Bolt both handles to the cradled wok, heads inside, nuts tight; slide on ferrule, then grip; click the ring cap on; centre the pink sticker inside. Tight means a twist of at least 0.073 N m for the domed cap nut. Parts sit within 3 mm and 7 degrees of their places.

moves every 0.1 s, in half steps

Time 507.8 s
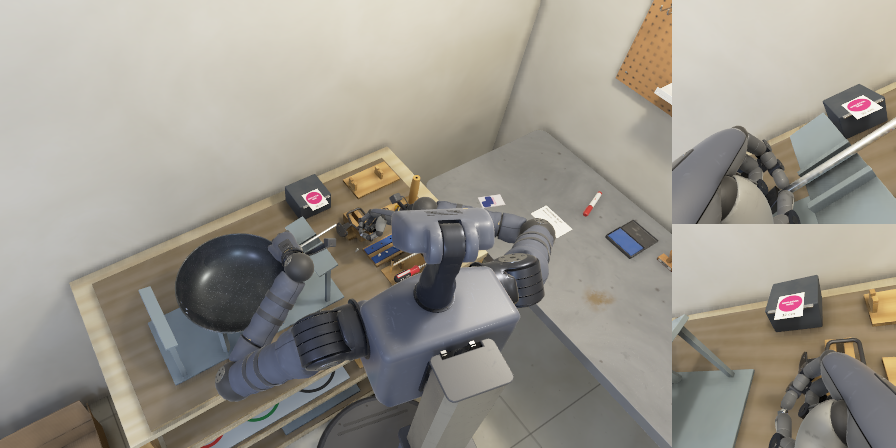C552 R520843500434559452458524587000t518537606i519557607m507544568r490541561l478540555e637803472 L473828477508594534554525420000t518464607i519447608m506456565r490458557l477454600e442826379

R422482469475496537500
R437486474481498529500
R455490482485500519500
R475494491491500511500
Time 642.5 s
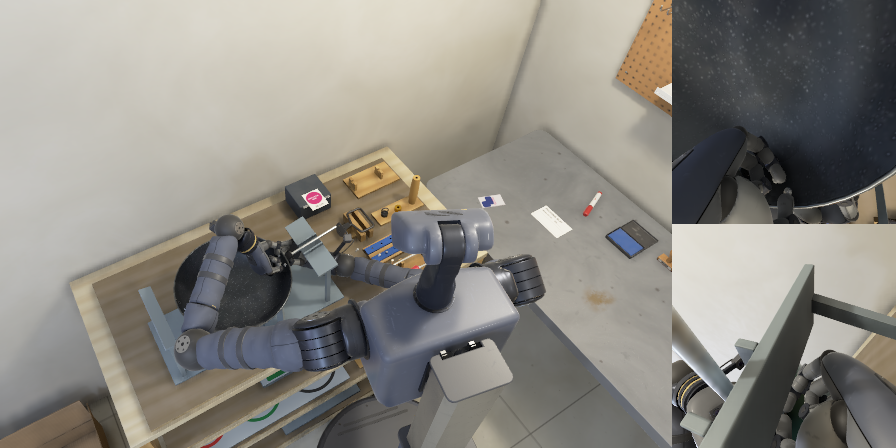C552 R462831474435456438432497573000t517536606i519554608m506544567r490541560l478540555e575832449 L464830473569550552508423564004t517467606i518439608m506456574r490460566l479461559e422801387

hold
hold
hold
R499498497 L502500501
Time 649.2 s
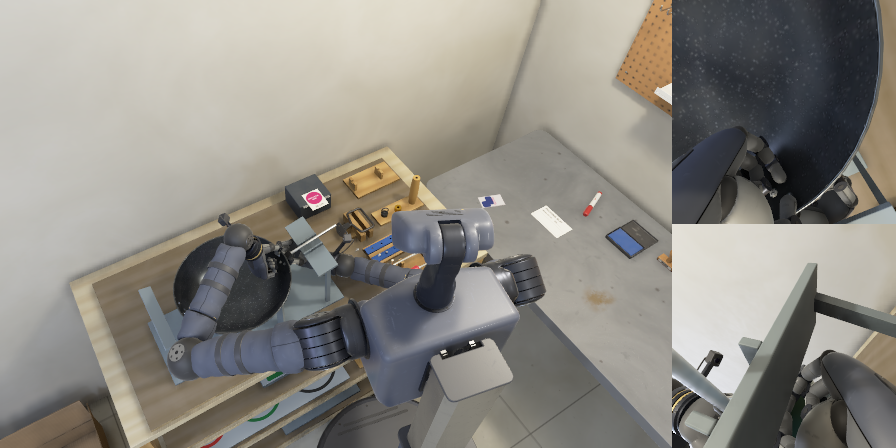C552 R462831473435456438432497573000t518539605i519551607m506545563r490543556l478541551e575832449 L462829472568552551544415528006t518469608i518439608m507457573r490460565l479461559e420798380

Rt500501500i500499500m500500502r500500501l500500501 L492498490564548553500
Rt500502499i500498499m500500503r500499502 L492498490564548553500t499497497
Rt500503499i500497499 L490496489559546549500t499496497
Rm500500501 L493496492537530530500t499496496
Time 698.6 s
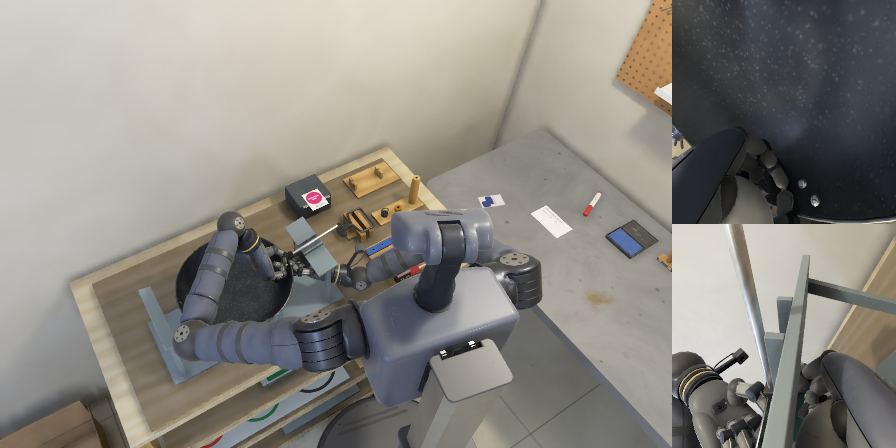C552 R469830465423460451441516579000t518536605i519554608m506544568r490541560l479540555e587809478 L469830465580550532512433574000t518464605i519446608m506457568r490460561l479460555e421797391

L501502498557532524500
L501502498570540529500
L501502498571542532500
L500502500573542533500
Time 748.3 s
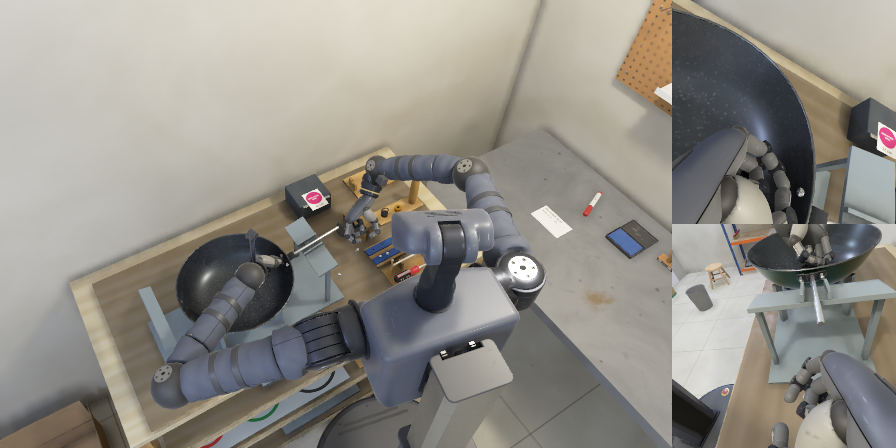C552 R526837492536573441408515463011t518528606i517566608m507544574r490541566l479539559e589765493 L462829470566554552575450457000t517460605i520449607m506456568r490458560l479460555e417788361

R524494491514442513500e483506499
R528496491514442513500e496510500
R528496491511440514500
R528496491509440515500
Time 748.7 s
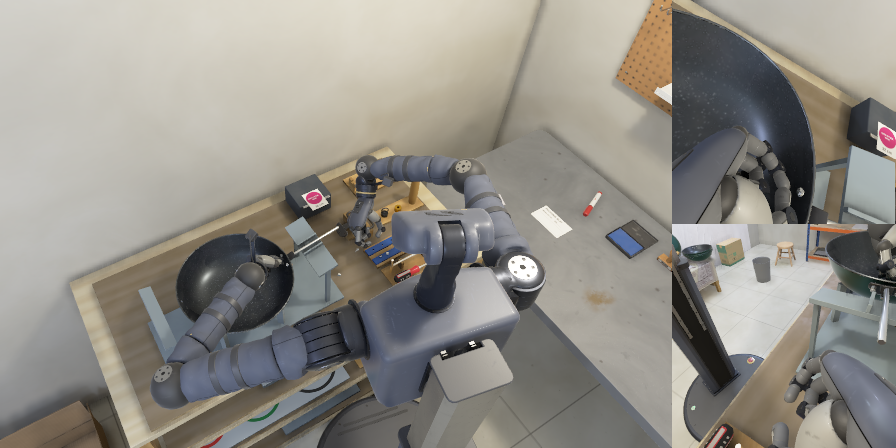C552 R533837491548582468432512428011t518528606i517566608m507544574r490541566l479539559e587766492 L462829470566555552575450457000t517460605i520449607m506456568r490458560l479460555e417788361

R527496493506442516500
R529496493503442517500
R530496492503442519500
R532496492502442521500
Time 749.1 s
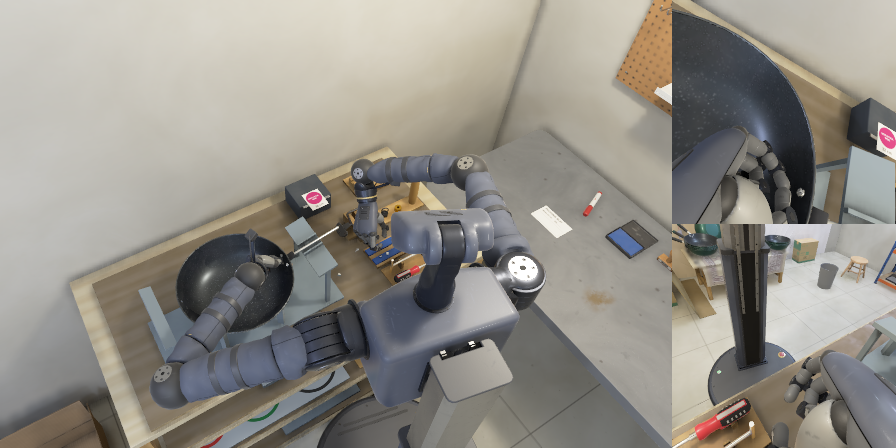C552 R539836491545589492468507406011t518528606i517566608m507544574r490541566l479539559e588763492 L462829470566554552575450457000t517460605i520449607m506456568r490458560l479460555e417788361

R532496492500442520500
R532496492497442516500
R531496494495442515500e513486501
R532496497491442516500e511480500
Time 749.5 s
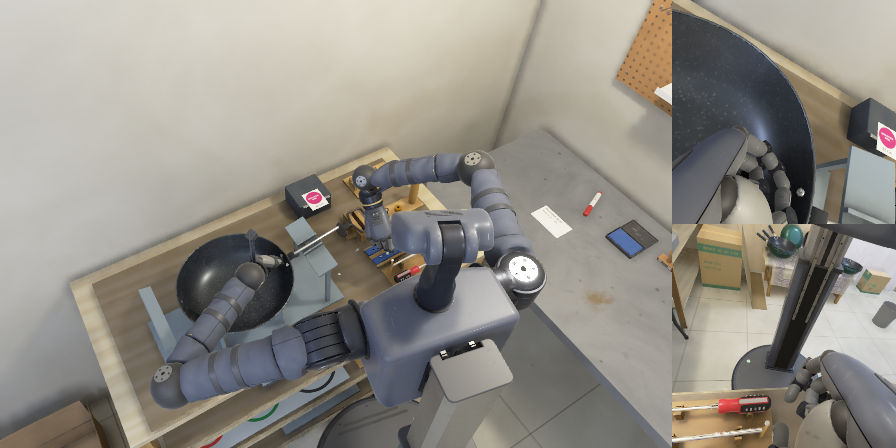C552 R545836490533594507511504401011t518528606i517566608m507544574r490541566l479539559e591760493 L462829470566554552575450457000t517460605i520449607m506456568r490458560l479460555e417788361

R532498497491442516500e515480500
R532498497491442516500e520482500
R528498497492454512500
R519498497494468508500
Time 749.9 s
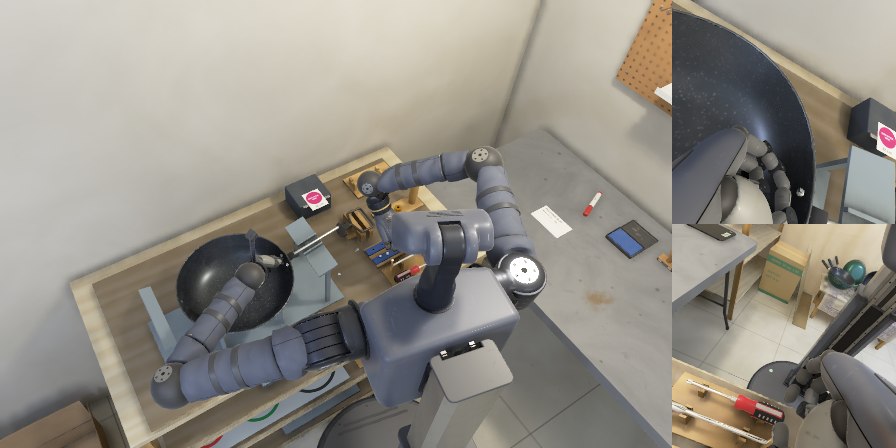C552 R551836490519597511547501412011t518528606i517566608m507544574r490541566l479539559e595756493 L462829470566554552575450457000t517460605i520449607m506456568r490458560l479460555e417788361

R509498500496482505500
hold
hold
hold
R494526495
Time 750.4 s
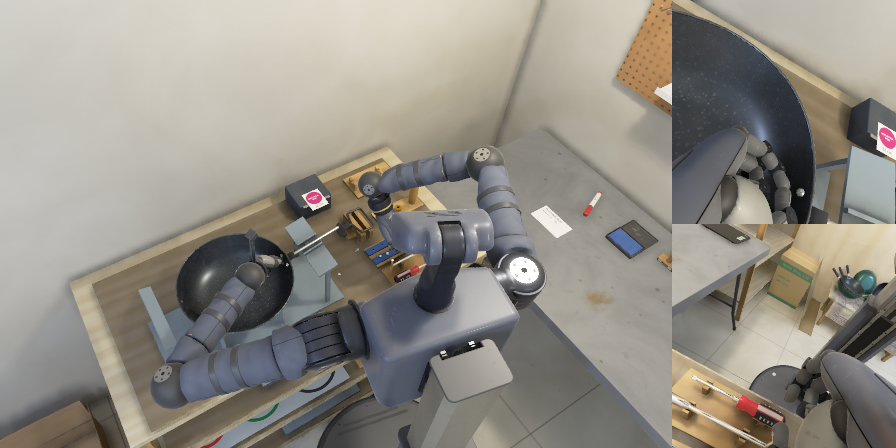C552 R552835490518598511552500414011t518528606i517566608m507544574r490541566l479539559e596756493 L462829470566554552575450457000t517460605i520449607m506456568r490458560l479460555e417788361

R487552490
R487572490
R490580493
R499566497
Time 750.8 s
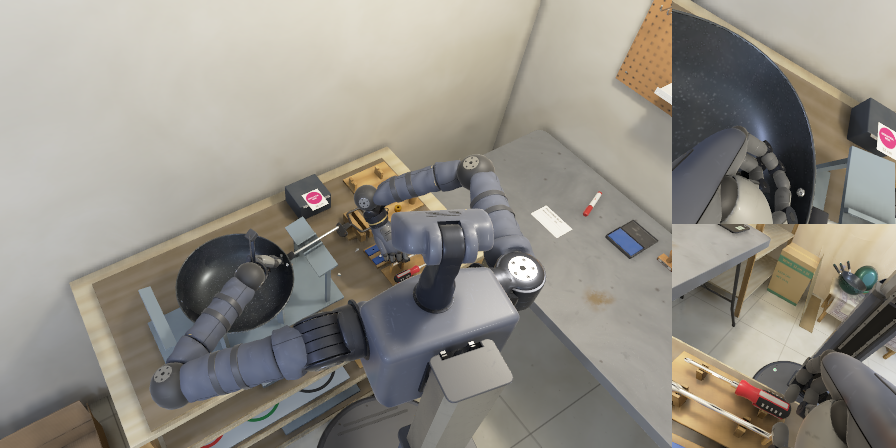C552 R549850488518598510551500414011t518528606i517566608m507544574r490541566l479539559e591765493 L462829470566554552575450457000t517460605i520449607m506456568r490458560l479460555e417788361

R504540502
R504518502
hold
hold
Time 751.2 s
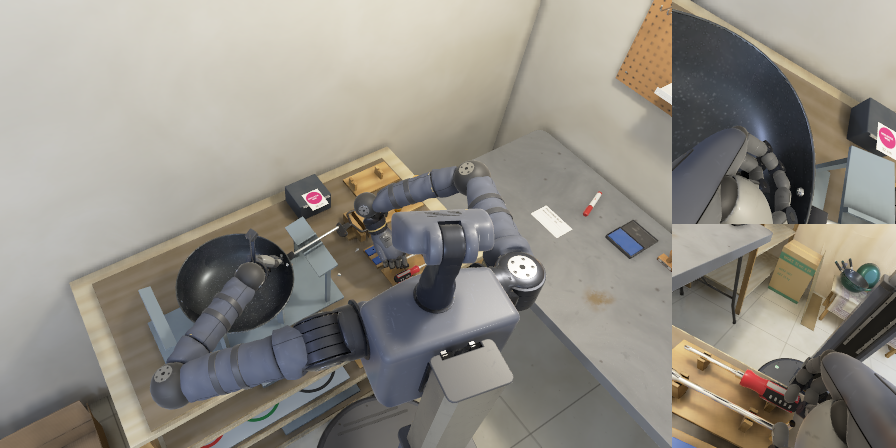C552 R550855488518598511552500414011t518528606i517566608m507544574r490541566l479539559e590768493 L462829470566554552575450457000t517460605i520449607m506456568r490458560l479460555e417788361

hold
R502508501
R505518502
R507528503501498498500
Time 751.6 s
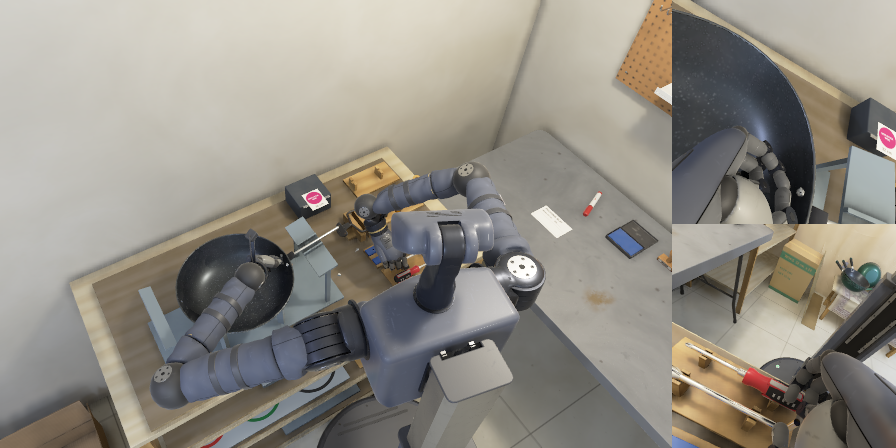C552 R550858488518598511552500414011t518528606i517566608m507544574r490541566l479539559e590770493 L462829470566554552575450457000t517460605i520449607m506456568r490458560l479460555e417788361

R507534503
R505530502
R504522502
R502514501
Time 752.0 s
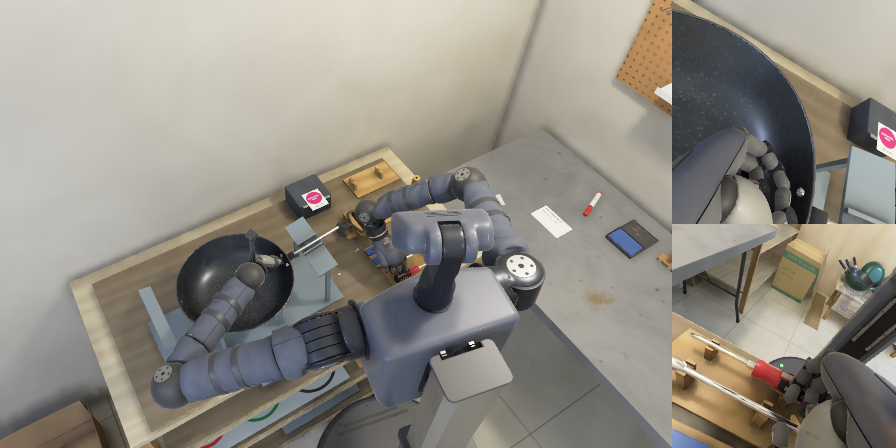C552 R551864489518598511552500415011t518528606i517566608m507544574r490541566l479539559e589773492 L462829470566554552575450457000t517460605i520449607m506456568r490458560l479460555e417788361

R502510501
hold
hold
hold
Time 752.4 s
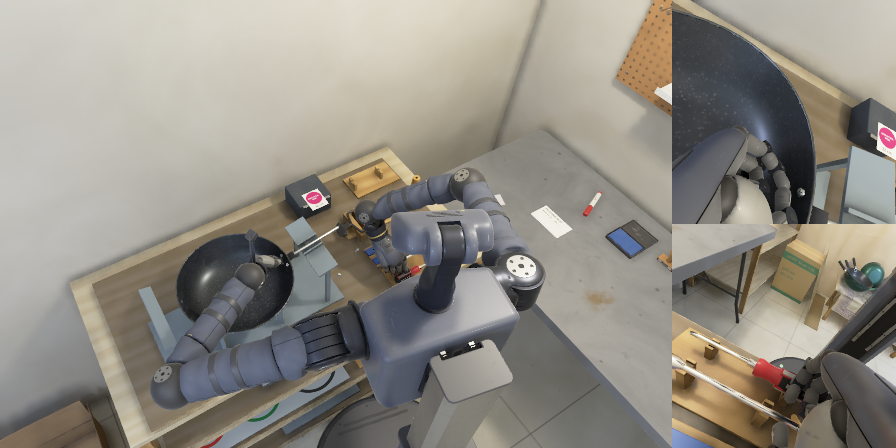C552 R551864489519598511552499415011t518528606i517565607m507544574r490541566l479539559e589774492 L462829470566554552575450457000t517460605i520449607m506456568r490458560l479460555e417788361

Ri500500501
hold
Rt500505500i500496501
Ri500496500
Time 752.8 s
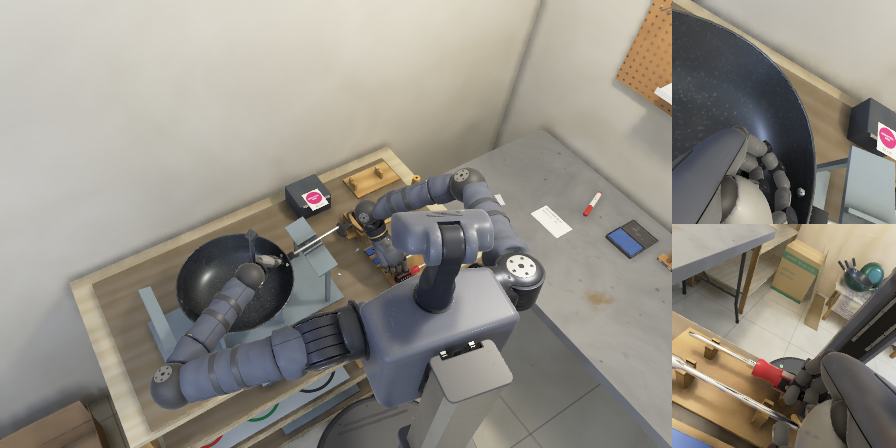C552 R551864489519598511552499415007t518530606i518562607m507544574r490541566l479539559e589774492 L462829470566554552575450457000t517460605i520449607m506456568r490458560l479460555e417788361

Ri501496500
Rt500502500i500496500
Rt500502500i500496501
Rt500502500i500496501
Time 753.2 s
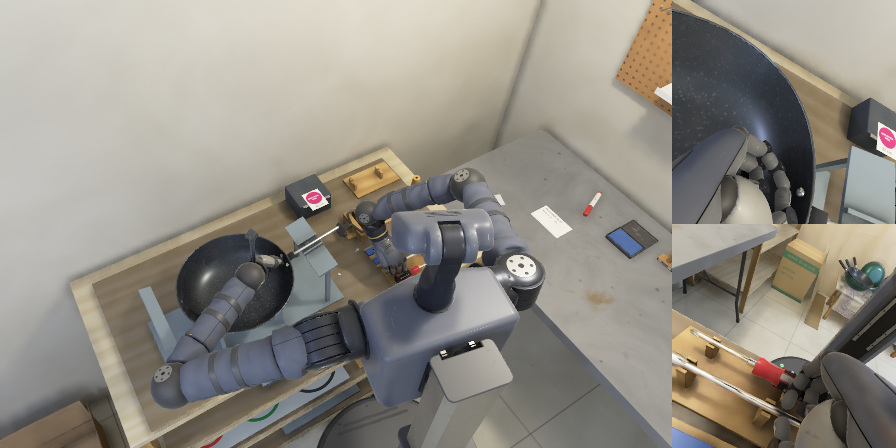C552 R552865489518598511552500415001t518534606i518557608m507544574r490541566l479539559e589774492 L462829471566554552575450457000t517460605i520449607m506456568r490458560l479460555e417788361

Rt500503500i501495500
Rt500503500i501495500
R500500500t500503500i501495499
Rt501506496i501493495r500500499
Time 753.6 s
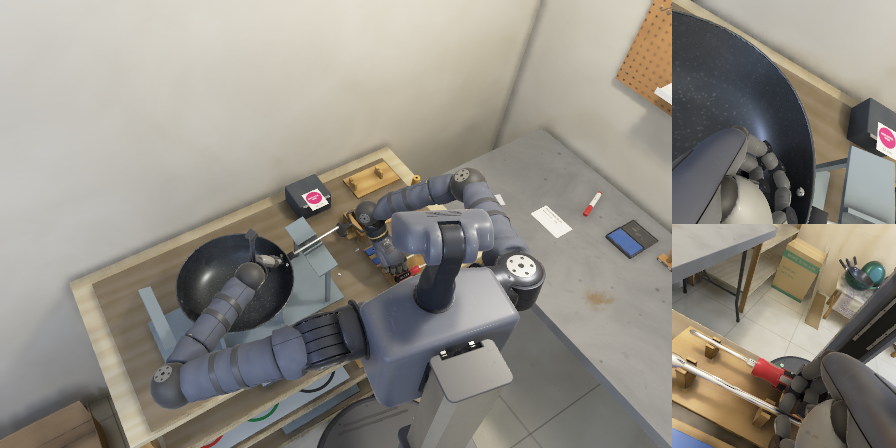C552 R552865489518598511552500415000t518536607i519553608m507544574r490541566l479539559e589774492 L462829470566554552575450457000t517460605i520449607m506456568r490458560l479460555e417788361

Rt503519487i504483486m500500497r500500497l500501498
Rt504528477i506476476l501500497
Rt505528477i507475477m500500497r500500497l501501497
Rt505529476i507474476m500500497r499500497l501501497
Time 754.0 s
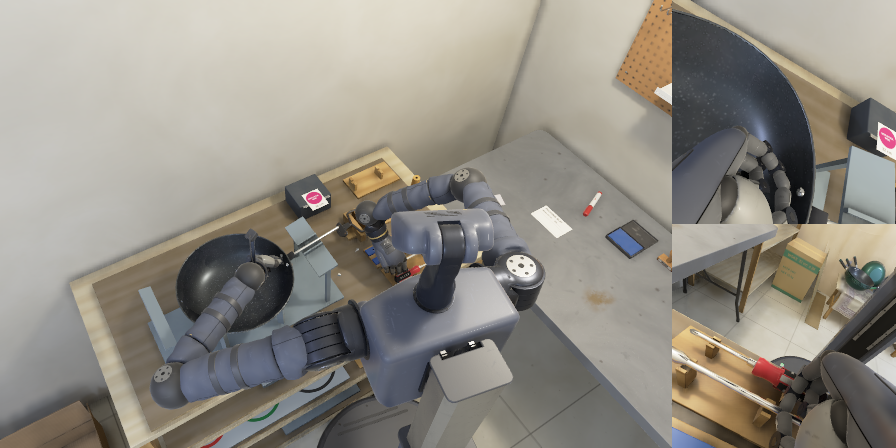C552 R552865489518598511552500415000t518538605i519553607m507544571r491541563l479539556e589774492 L462829471566554552575450457000t517460605i520449607m506456568r490458560l479460555e417788361

Rt505529477i507473476m500500497
Rm500500497r500500497l500500498
Rm500500497l500500498
Ri507472475m500500497r500501497l500500498
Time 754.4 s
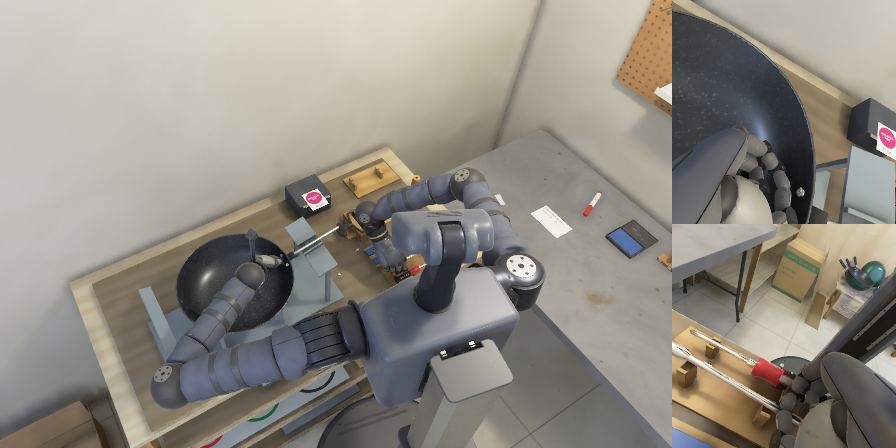C552 R552864489518598511552500415000t518539605i519553607m507544567r490541559l479540554e589774492 L462829470566554552575450457000t517460605i520449607m506456568r490458560l479460555e417788361

R501498498
R501490498m500500497r500501498l500501498
R500480500
R500466500m500501498r500501498
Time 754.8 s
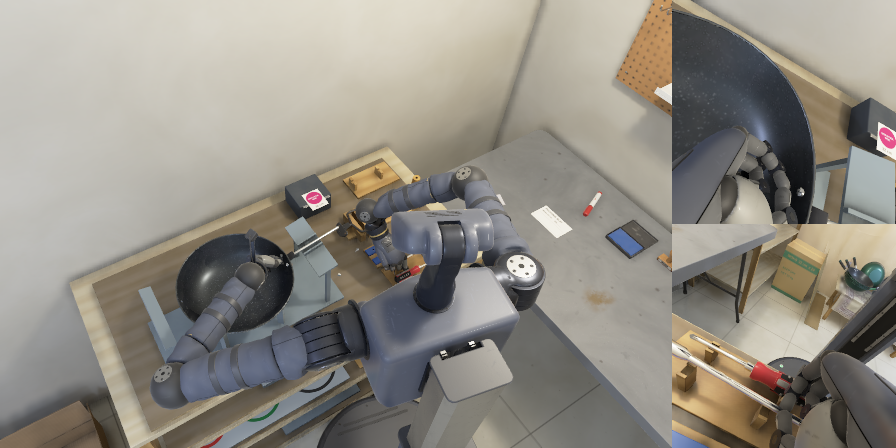C552 R552861489518598511552500415000t518540605i519553607m507544564r490542557l478541552e590773492 L462829471566554552575450457000t517460605i520449607m506456568r490458560l479460555e417788361

R500442500
R499424502498504499500
R490438507497518497500
R484466510496534494500
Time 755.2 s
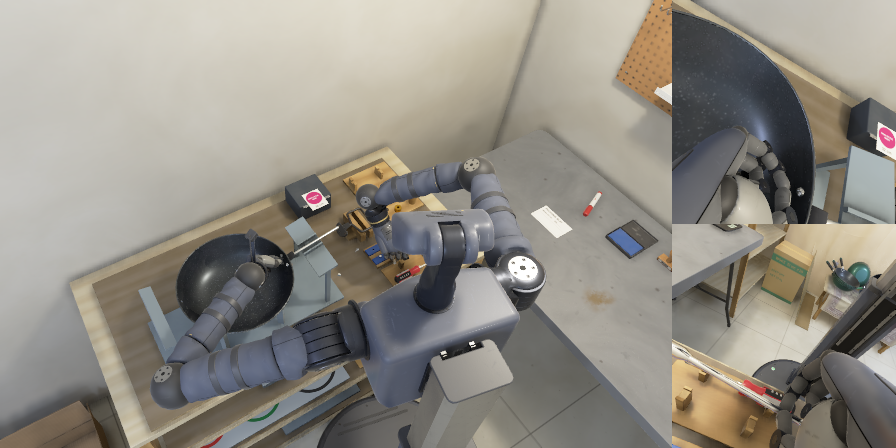C552 R550848490520598508544498410000t518540606i519553607m507545563r490542556l478541551e593765493 L462829470566554552575450457000t517460605i520449607m506456568r490458560l479460555e417788361

R478488514497544492500
R476500515495550491500
R474504514495552491500
R476504515495552491500
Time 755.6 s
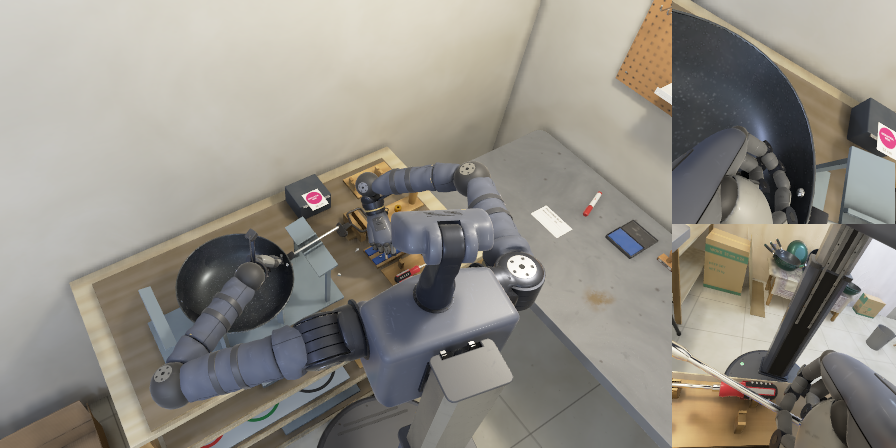C552 R545848493528596496508493401000t518540606i519553607m507545563r490542556l478541551e591769493 L462829471566555552575450457000t517460605i520449607m506456568r490458560l479460555e417788361

R477504516495552491500e490516498
R477504516494552493500
R477504518494552495500
R477504518491552496500
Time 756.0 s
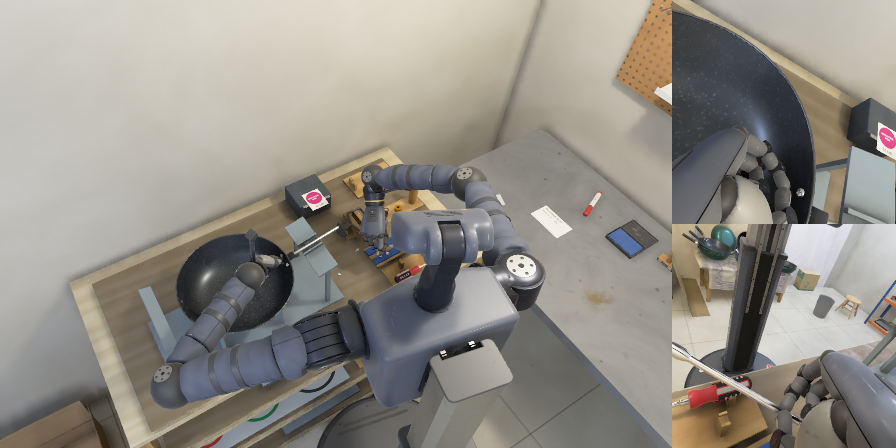C552 R540849496528594479468489406000t518540606i519553607m507545563r490542556l478541551e590773492 L462829470566554552575450457000t517460605i520449607m506456568r490458560l479460555e417788361

R477504516491552496500
R480504515493552497500
R480504515493552497500
R479504517490552498500
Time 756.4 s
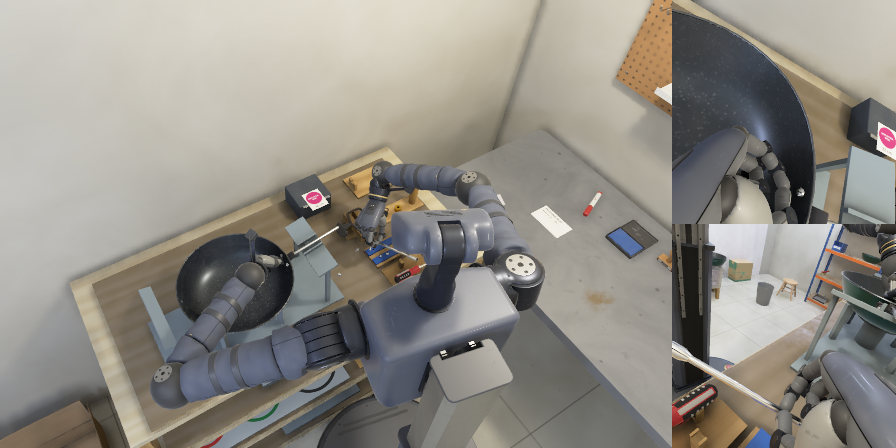C552 R535850498519591464434485426000t518540606i519553607m507545563r490542556l478541551e593777492 L462829470566554552575450457000t517460605i520449607m506456568r490458560l479460555e417788361

R480504515489552500500
R482502516491552500500
R482504516492552503500
R481504513492552503500
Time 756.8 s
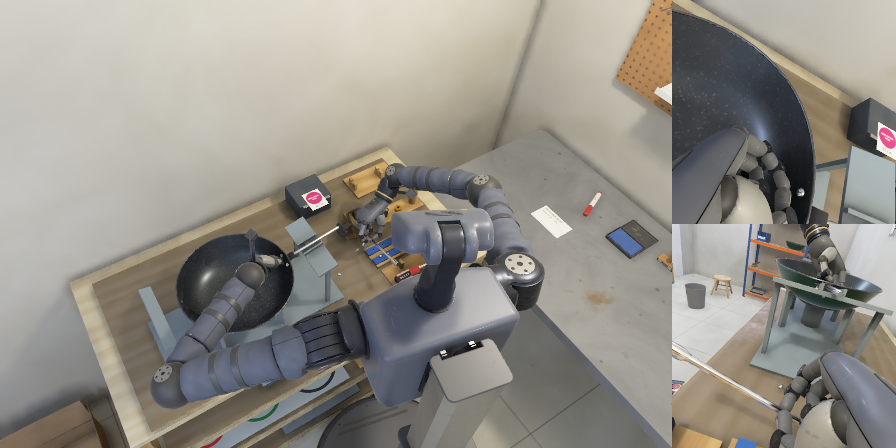C552 R530851502502588453411480459000t518540606i519553608m507545563r490542556l478541551e601780492 L462829471566554552575450457000t517460605i520449607m506456568r490458560l479460555e417788361

R481502513490552502500
R481502513491554505500
R481504513493554506500
R483504512493552506500
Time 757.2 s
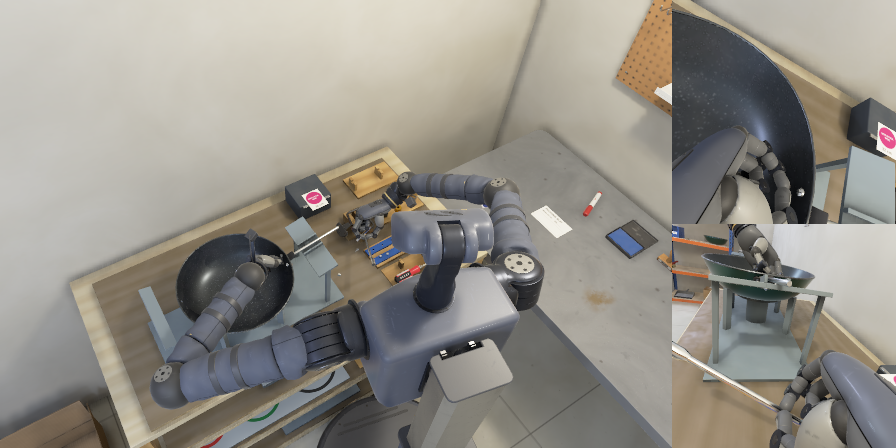C552 R525851505480585451403476498000t518540606i519553608m507545563r490542556l478541551e613782490 L462829471566554552575450457000t517460605i520449607m506456568r490458560l479460555e417788361

R482504511492552507500
R482504510494552508500
R481504509494552508500
R481504509494552508500
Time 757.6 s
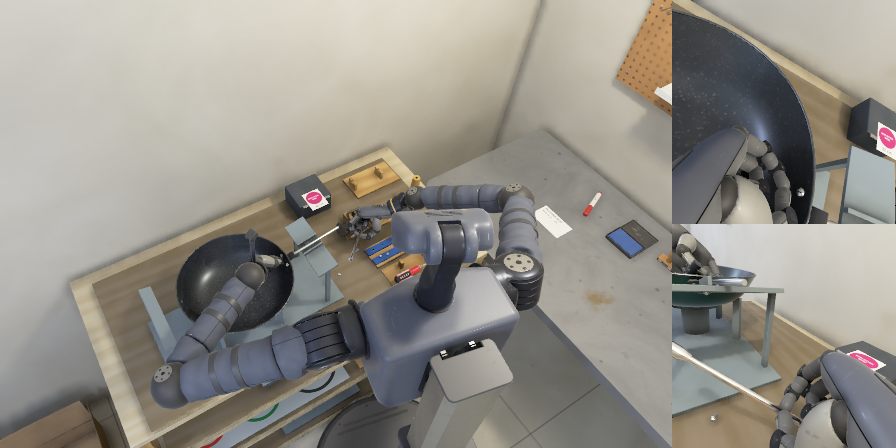C552 R520852507457581459411471536000t518540606i519553608m507545563r490542556l478541551e623785487 L462829470566554552575450457000t517460605i520449607m506456568r490458560l479460555e417788361

R480504511496554509500
R481504509498554510500
R481504509500552511500
R479504508500552509500
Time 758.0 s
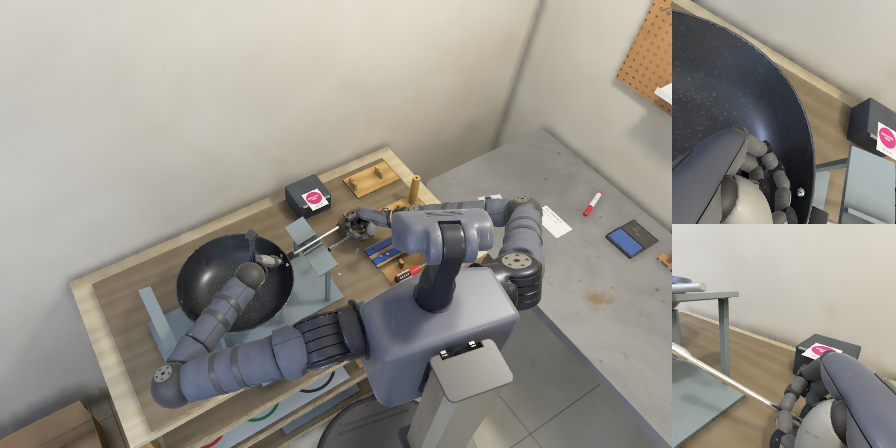C552 R515853510439576478434467568000t518540606i519553608m507545563r490542556l478541551e629792483 L462829470566554552575450457000t517460605i520449607m506456568r490458560l479460555e417788361

R476506505499548508500
R470506498499540506500
R460510486500526504500
R448510474
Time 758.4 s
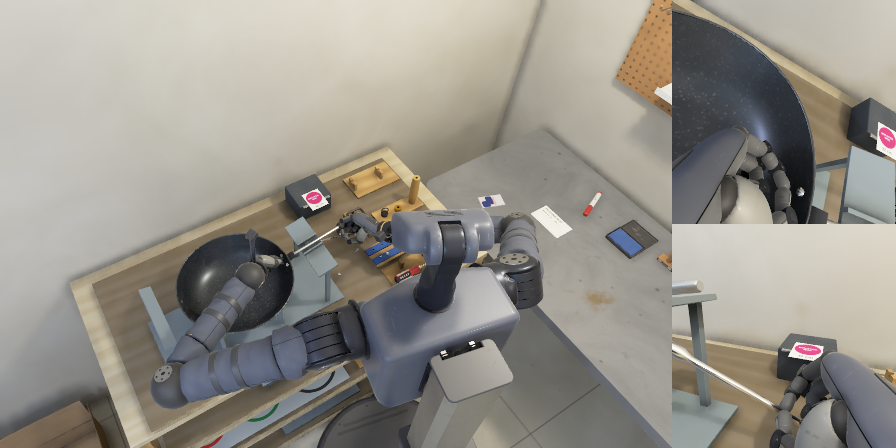C552 R507855509432573494455465582000t518540606i519553608m507545563r490542556l478541551e627803478 L462829470566555552575450457000t517461605i520449607m506456568r490458560l479460555e417788361

R444512468
R449512468
R460510473
R471506482
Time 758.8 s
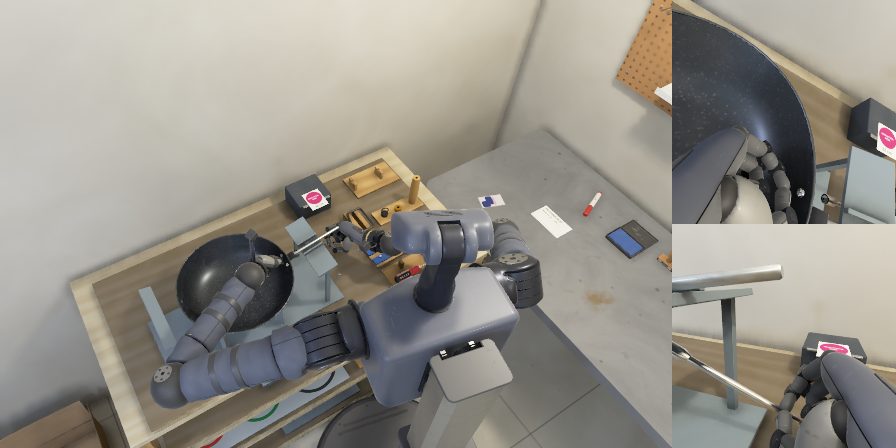C552 R497857502432574494455465582000t518540606i519553608m507545563r490542556l478541551e618809477 L462829470566554552575450457000t517461605i520449607m506456568r490458560l479460555e417788361

R484502491
hold
hold
R500496496511508509500e504536471 L502500501482488485500
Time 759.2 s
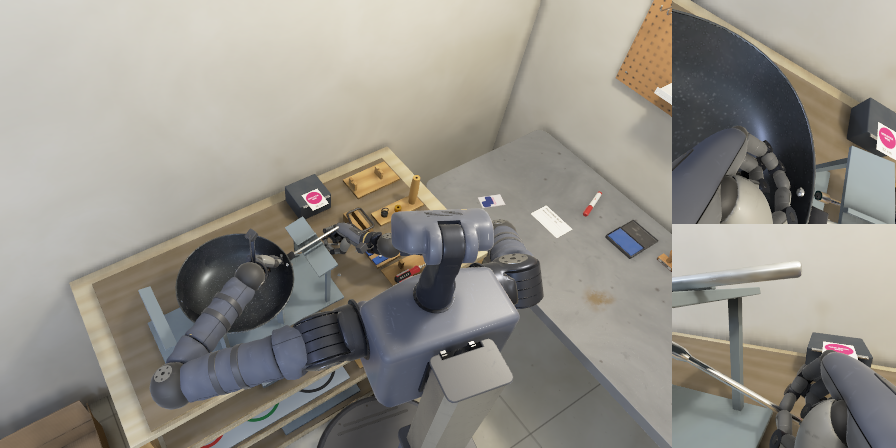C552 R495857502432573496455463582000t518540606i519553608m507545563r490542556l478541551e616810477 L462829470566555552575448459000t517460605i520449607m506456568r490458560l479460555e417788361

R498490490521516521500 L504500502465474471500t500501500i500498500m500500502r500501502l500500502
R497488488530522527500e500596408 L505498504455466464500t500505501i499493501m500501505r500500502l500501504
R497486488535524529500i507472473r499501500l500501500e488594396 L505498504448462459500t500507501i499490501m500500505r500499503
R497490488535526529500e477580400 L505498504447460456500m500500504r500500502
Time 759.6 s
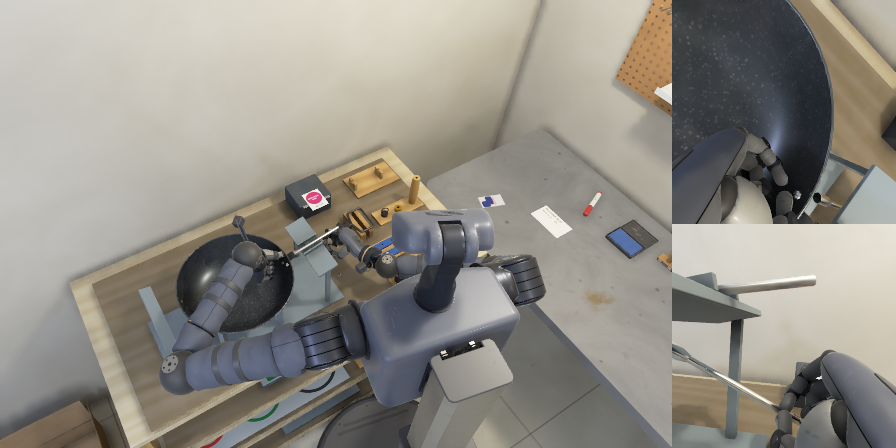C552 R494854500421557522478439576000t518540606i519553608m507545563r490543556l478542551e616827460 L463829471568553551561421501002t517466606i519441608m506456573r490458563l479461558e418794371

R496492489535526529500e467558422 L505500504448460459500i499496500r500500502l500500502
R494490489535524529500 L505500504448462459500
R492488488533520528500 L505500504447462456500t500499500i499500499r500501502
R491488487522512519500 L505500504450462460500t501499500
